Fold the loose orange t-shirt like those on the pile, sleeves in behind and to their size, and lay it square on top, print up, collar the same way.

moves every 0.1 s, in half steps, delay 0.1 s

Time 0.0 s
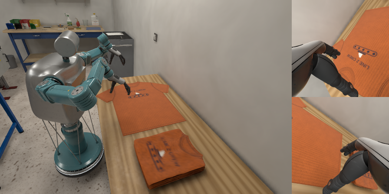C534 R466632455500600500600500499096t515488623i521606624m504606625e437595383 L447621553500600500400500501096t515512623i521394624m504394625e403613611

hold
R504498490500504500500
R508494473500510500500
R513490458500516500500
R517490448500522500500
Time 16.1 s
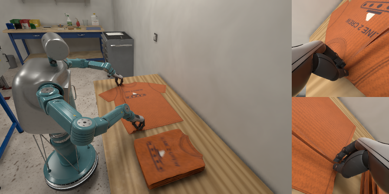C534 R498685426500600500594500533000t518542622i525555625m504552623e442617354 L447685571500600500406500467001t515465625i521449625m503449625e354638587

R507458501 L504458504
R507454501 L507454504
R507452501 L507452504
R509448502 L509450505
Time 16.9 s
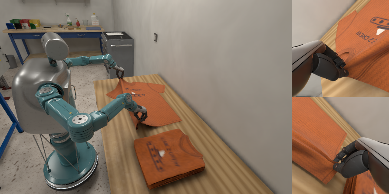C534 R502664426500600500594500533000t519542622i525555625m505552623e442611354 L450664573500600500406500466001t515465625i521449625m503449625e360633588

R529442510e514476520 L528442511
R532444509 L532444512
R533446511 L533446511
R535450512 L535450512
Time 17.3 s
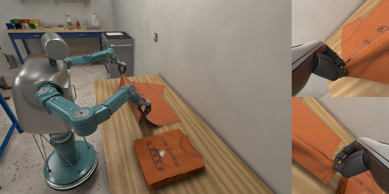C534 R507652428500600500594500533000t519542622i525555625m505552623e444606358 L456652575500600500406500467001t515465625i521449625m503449625e367629587

R536452513 L535452512
R538456512 L535456512
R538460512 L536460513
R536464511 L536464513
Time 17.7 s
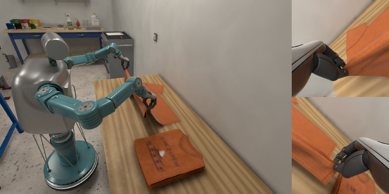C534 R515642431499600500594500533000t519542622i525555625m505552623e448602364 L463642578500600500405499467001t515465625i521449625m503449625e377625584

R536466513 L536466513
R536470513 L535470512
R535474512 L535474512
R532478509 L533478511
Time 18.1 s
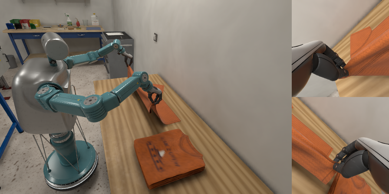C534 R523634434499600500594501533000t519542622i525555625m505552623e452600372 L471634580499600500406499467001t515465625i521449625m503449625e385620580

R530480508e510482533 L529480510
R526484507 L525484508
R520486507 L520486507
R512494505 L512492505
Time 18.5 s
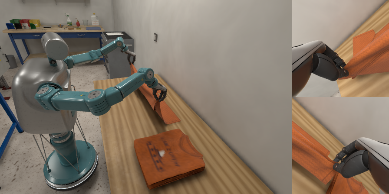C534 R529630435499600500594501533000t519542622i525555625m505552623e454597379 L477630582500600500405499467001t515465625i521449625m503449625e391616576

R504498501
hold
hold
hold
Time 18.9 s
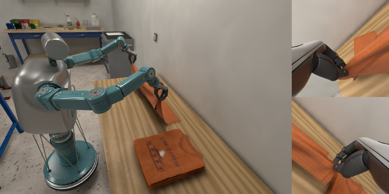C534 R531629436499600500594500533000t519542622i525555625m505552623e454596381 L479629583500600500405500467001t515465625i521449625m503449625e392615575

hold
hold
hold
hold
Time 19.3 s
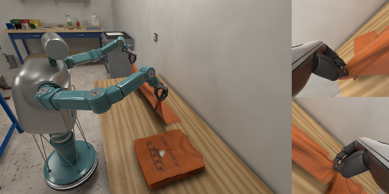C534 R531629436500600500594500533000t519542622i525555625m505552623e454596381 L479629583500600500406500467001t515465625i521449625m503449625e392615575

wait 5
R497510497 L496512499501500499500
R491522495501502496500 L491522498501500496500
R487530494501502493500 L486530498502500494500
R484530491501500493500 L483530498502498494500
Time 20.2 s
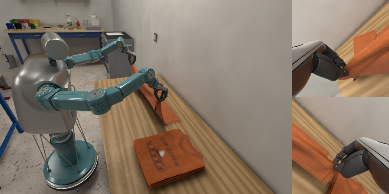C534 R530632436501600501594499533000t519542622i525555625m505552623e454598379 L478632583501600501406501467001t515465625i521449625m503449625e390617577

R483532493502500494500 L483534495502498494500e466524520
R481536491502500494500 L481534494501500493500
R478536491502500491500 L477536493502500491500
R474536490504500490500 L474536493504500490500
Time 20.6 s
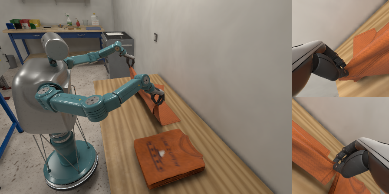C534 R527639434506600502594494532000t519542622i525555625m505552623e452601371 L475639582506600502406506467001t515465625i521449625m503449625e383623581

R470538489505500488500 L471538490504500490500
R468538488505500488500 L468538491504500490500
R465538488505500488500 L467538489503500487500
R465538488505498488500 L465538488503500487500
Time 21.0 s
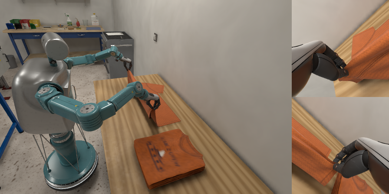C534 R521646432515599505594485532000t518542622i525555625m505552623e448606363 L469647580514599505407515467001t515465625i521449626m503449625e373629585

R464540487503498487500 L462540488503500487500
R464540487503500487500 L462540488505500486500
R464540487505500486500e474516469 L465540488505500486500
R465540488506500484500 L465540488505500486500
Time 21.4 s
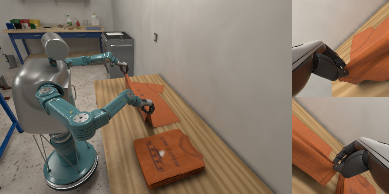C534 R514655429524597508591475532000t518542622i525555625m505552623e442611355 L462655578524597509409526467000t515465625i521449626m503449625e360633588

R465540488506500484500t500520491 L465540488506500484500
R465538488505500486500 L465538488506500484500
R465534488505500488500i495482492 L465534488505500486500
R467532489505500488500m500494497 L465532488505502488500
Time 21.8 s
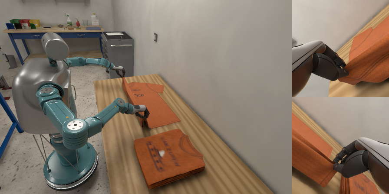C534 R507663427535593512588463530000t518543622i525556625m505552623e436615348 L455663575535593513413538469000t515464625i521449626m503449625e349635589

R467530489504500490500t500520490 L468530488504502493500
R470526489502500494500i493483493 L470526489501500496500
R471524490501500496500t500521491m500494498 L471524490501500496500
R472522489501500496500 L472522489501500496500
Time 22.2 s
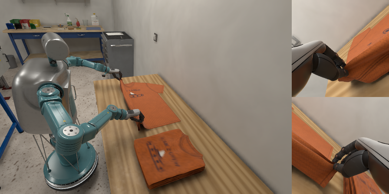C534 R500669425542590514585456529000t518543622i527554625m504551623e432619345 L448669573541590515415544470000t515464625i521449626m503449625e340635589

R474520490t501521490i494482492m501494497 L474520490501500496500
R478516491501500499500t501522490m501493497 L477516493
R487510494i496480491 L486510498
L496502499
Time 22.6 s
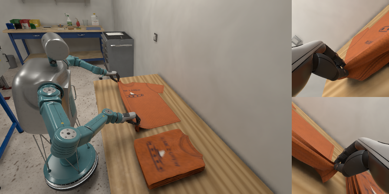C534 R495673423544589515584453529000t516544622i519556626m504551624e429620342 L443673571544588516417547471000t515464625i521449626m503449625e335634589

Ri500478490m501493496
Rt501523489m501493496
L500500500
hold
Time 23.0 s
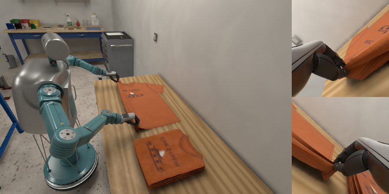C534 R494673423544588515584453529000t518544623i522556626m505550624e428620342 L442674570544588516417547471000t515464625i521449625m503449625e335633589

Ri498478490
hold
hold
hold
Rt501523489
hold
Rm500492496
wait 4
Li498520491
hold
hold
Li498520490
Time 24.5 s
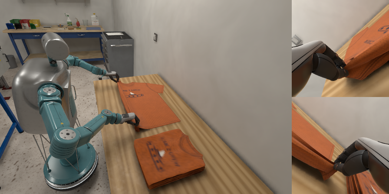C534 R494673423544588515584453529000t517544623i520556626m504550624e428620342 L442674570544588516417547471000t515465625i521450626m503449625e335633589

hold
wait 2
R491502498 L491502498
R481506494 L481506494
R475510492499498499500 L475508492501500499500
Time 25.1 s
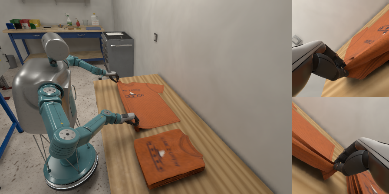C534 R493674422544588515584453529000t517544623i520556626m504550624e428620342 L441674570544588515417547471000t515465625i521450625m503449625e335633589

R474512490 L474512490
R474514490 L471514490
R472516489 L471514490
R470518489 L471516490
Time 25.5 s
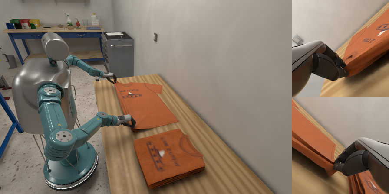C534 R487676420544588515583453530000t517544623i520556626m504550624e425620340 L435676568545588516417548471000t515465625i521450625m503449625e331630589

R470518489 L471520490499500501500
R471520490500500503500 L471522490
R474522490 L473522492499500504500
R475522492499500504500 L475522492
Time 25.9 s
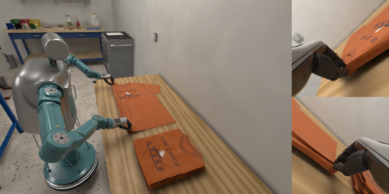C534 R481680418544589515584454530000t517544623i520556626m504550624e422621338 L429681566544588515417547471000t515465625i521450625m503449625e328628589

R478520491498500506500 L478520491499500504500
R483518493 L481518494498500506500
R484516494497500503500 L484516497
L491510498500500503500
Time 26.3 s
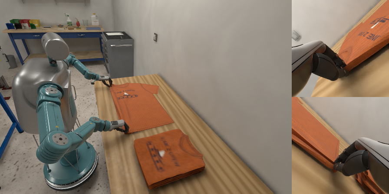C534 R477685417541590514585456530000t517544623i520556626m504550624e420621337 L425685564541590514415544470000t515465625i521450625m503449625e327627589

Ri499477490
R500502500
hold
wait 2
R503488500500500503500 L501486501499500501500
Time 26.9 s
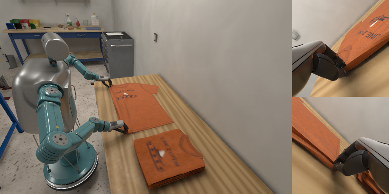C534 R476685416541590514585457530000t517543623i521555626m504550624e420621337 L424686564540590515415543470000t515465625i521450625m503449625e327627589

R507472501499500504500 L506472502497500503500
R510460504499500504500 L510462504499500504500
R514456505499500504500 L513456503499500504500
R517450505499500504500 L516450506499500504500
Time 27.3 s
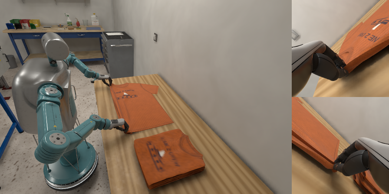C534 R477681417538591513586459531000t517543623i521555626m504550624e419619337 L425681565539591514414541470000t515465625i521450625m503449625e327624589

R520446507499500504500 L520444507498500506500
R525442508498500506500 L523440510498500506500
R529438510499500507500 L528438511498498506500
R533436511498500509500 L532438512496498507500e523508504
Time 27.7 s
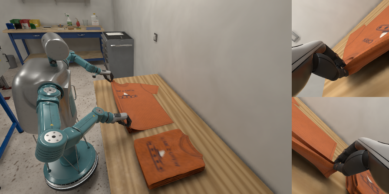C534 R481670418535593512588463531000t517543623i521555626m504550624e420617336 L429669566535593512412537469000t515465625i521450625m503449625e328621590

R538436512496500510500 L536436513496500510500
R543434514495500512500e538480523 L542434516496500510500
R548434516495500512500 L548434518495500512500
R553434518495500512500 L554434521495500512500
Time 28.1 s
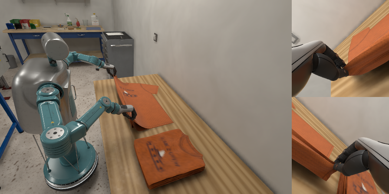C534 R489656421528596510590471532000t517543623i521555626m504550624e425614340 L436656569529595510410530468000t515465625i521450625m503449625e336625591

R558438519497502513500 L556436521497500513500
R559442521497502513500 L559440521497500513500
R561448522495500512500 L561446522497500513500
R564452522495500512500 L562452523497500513500
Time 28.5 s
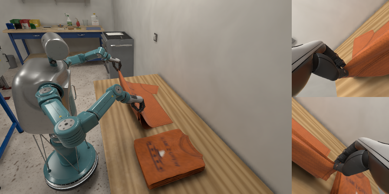C534 R500643425518598507593481532000t517544623i521555626m504550624e436609348 L448642573519598506408520467000t515465625i521450625m503449625e355630590

R564456522494500513500 L564456522497500513500
R564462522495500512500e545470564 L564462522497500513500
R564468522495500512500e539470564 L562470523495500512500
R561478519496500510500 L558478522496498510500
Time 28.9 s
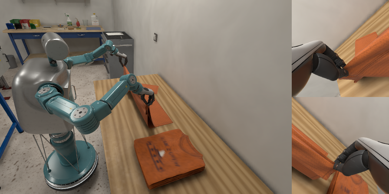C534 R513634429508600503594491533000t517544623i521555626m504550624e446604360 L461633577509600503406509467000t515465625i521450625m503449625e374626585

R556488518496500507500 L555486519499498507500
R551492515499502504500 L549492517500500506500
R543494514499502504500 L544494517500500503500
R539498513 L538498515499500501500
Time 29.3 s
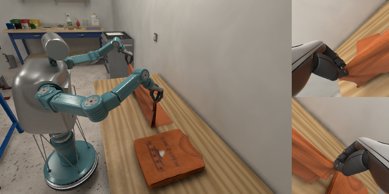C534 R525630433501600501594499533000t517544623i521555626m504550624e453601373 L473630581502600500406502467000t515465625i521450625m503449625e387620579

R533500511499500501500 L532500512499500501500
R519500506 L517500507
L506498502
hold
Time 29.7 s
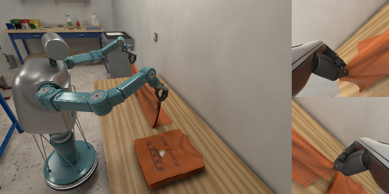C534 R531630436499600500594501533000t517544623i521555626m504550624e455600382 L479629584500600499406500467000t515465625i521450625m503449625e393616575

hold
hold
hold
hold
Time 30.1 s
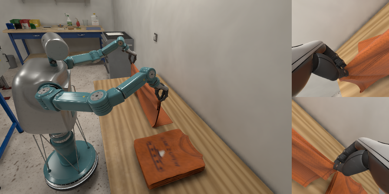C534 R531630436499600500594501533000t517544623i521555626m504550624e455600381 L479629584500600500406500467000t515465625i521450625m503449625e393617575

hold
hold
hold
hold
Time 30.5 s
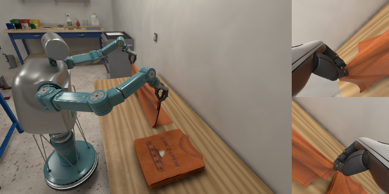C534 R531630436499600500594501533000t517544623i521555626m504550624e455600381 L479629584500600500406500467000t515465625i521450625m503449625e393617575

hold
hold
hold
hold
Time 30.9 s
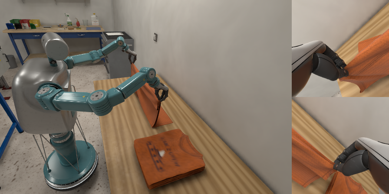C534 R531630436499600500594501533000t517544623i521555626m504550624e455600381 L479629584500600500406500467000t515465625i521450625m503449625e393617575

hold
hold
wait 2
R462506485501500493500 L464508487504500496500
R423516472502500489500 L425518473505500491500e424544550
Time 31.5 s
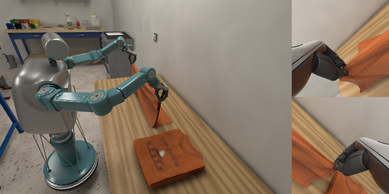C534 R531630436499600500594501533000t517544623i521555626m504550624e455600381 L479629584500600500406500467000t515465625i521450625m503449625e393617575

R401528463505500486500e449520388 L402530466506500487500e397550556
R399540464506500484500 L399542466505500486500
R402556466507500483500 L403556468505500483500
R406568467507500480500 L406564467506500481500
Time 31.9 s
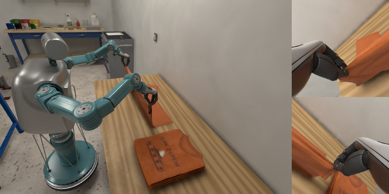C534 R514635429511599503594489533000t517544623i521555626m504550624e446604360 L462635578510599505406511467000t515465625i521450625m503449625e373627585

R415574470507500480500 L413572468507500480500
R420580472507500480500 L420578472506500478500
R426582475507500483500 L428582473504500480500
R432582477506498484500 L433582476505500483500
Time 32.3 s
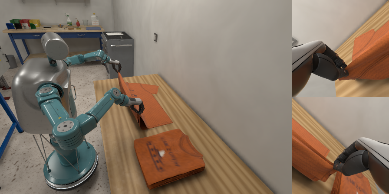C534 R496650423527596508591472531000t517544623i521555626m504549624e431612344 L444650572526596510410528467000t515465625i521450625m503449625e346630590

R441578479505498488500 L439576478505502488500
R448570483504500493500 L448568480502502494500
R467544489 L467546486
R487516497 L486520495
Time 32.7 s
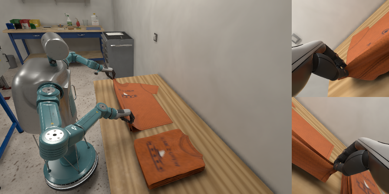C534 R484666419536593512588463530000t517544623i521555626m504549624e421616337 L432666567535593513412537469000t515465625i521450626m503449625e330623590

R499502499 L497504500500500500500
hold
hold
hold
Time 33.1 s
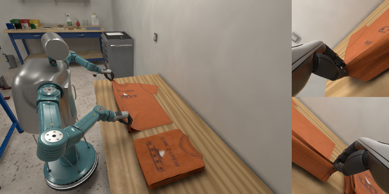C534 R482668418536593512588462530000t517544623i521555626m504549624e420617337 L430668566535593513413538469000t515465625i521450626m503449625e329622590

hold
hold
hold
R486518495499498501500 L486516495499500501500
R471534490499498504500 L471534490499500504500
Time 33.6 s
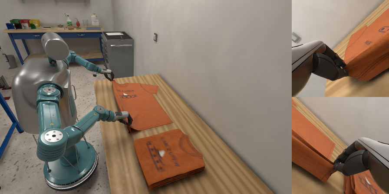C534 R482669418536593512588462530000t517544623i521555626m504549624e420616337 L430669566535593513413537469000t515465625i521450626m503449625e329622590

R461538487499498507500 L464538487499502507500
R461536487498500509500 L464536487498500509500
R464534487496500510500 L464536487495500512500
R468534488495500512500 L467534489494500513500
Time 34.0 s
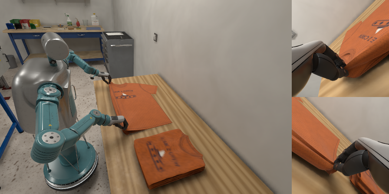C534 R474677415530595511589468532000t517544623i521555626m504549624e417617335 L422677563530595511411532469000t515465625i521450626m503449625e327619590

R472532489495500514500 L471532493495500514500
R477528490495500514500 L477528493497500513500
R483524493496500510500 L481524494496500510500
R487520497498500506500 L486520495498500506500
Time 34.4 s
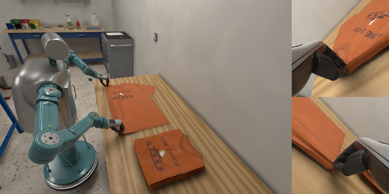C534 R468683413522597508592477533000t517544623i521555626m504549624e416617335 L416683562521597508408523468000t515465625i521450625m503449625e326618590

R493512499 L491512498
R499504499499500501500
hold
hold
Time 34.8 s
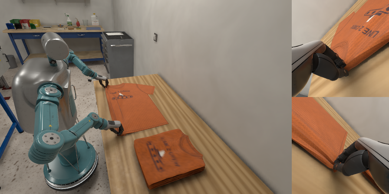C534 R467685413520598507592479533000t517544623i521555626m504549624e416617335 L414685561520598507408521468000t515465625i521450625m503449625e326618590

R500502500
Rt501521490i499480491m501495497 L500498500499500501500t503470487i498518492m501508495
R499500499499500501500t499503497i500496497m500508500 L500498500499500504500t501488495i500501498m501494499
R499498499499500504500t498477502i501522501m500522502 L500496500499500504500t500514500i500477502m500475502
R500496500498500506500t498467502i502524500m500532502 L501496501499500504500t500528500i500468500m501472501
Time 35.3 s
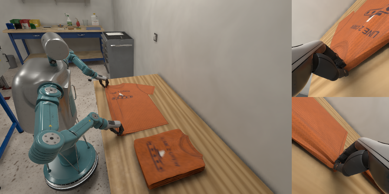C534 R466685413519598506592480533000t517543622i520557626m504554624e416617335 L414685561518598506407519468003t515464625i521448626m504445625e326618590

R501494501499500504500t499466502i500521500m500526501 L501494499499500504500t500531500m501479500
R500494503499500504500t500481499i500514498m500515499 L501494499498500506500t500517499i500483498m500486498
R499494501498500506500t500493499 L500494497498500506500t500505499i500493499m500493499
R499494501498500506500 L500494500498500506500
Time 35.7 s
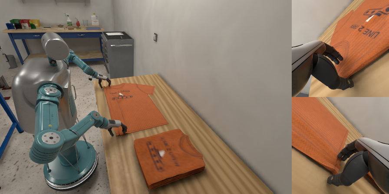C534 R466684413515599505593484533059t515509624i521583626m504584625e416617335 L414684561514599505407515467061t515492624i521416625m504417625e326618590

R500494500499500504500i500501500 L500494500498500506500
R500496500499500504500 L500494500499500504500
R500496500498500506500 L500494500499500504500
R500494500498500506500 L500494500498500506500
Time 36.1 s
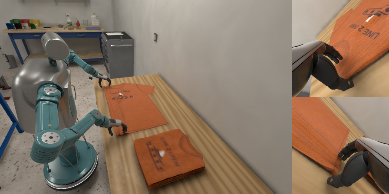C534 R466683413511599504594488533062t515508624i521585625m504585625e417617335 L414683561511599504406511467062t515492624i521415625m504415625e326618590

R501494499498500506500 L500494500498500506500
R501494499499500504500 L500494500499500504500
R501494501499500504500 L500494500499500504500
R501494501499500504500 L500496500499500504500
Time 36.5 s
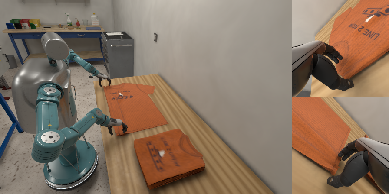C534 R466682413507600502594492533062t515508624i521585625m504585625e417616335 L414681560507600502406507467062t515492624i521415625m504415625e327618590

R500496500499500504500 L501496501499500504500
hold
hold
R500500500
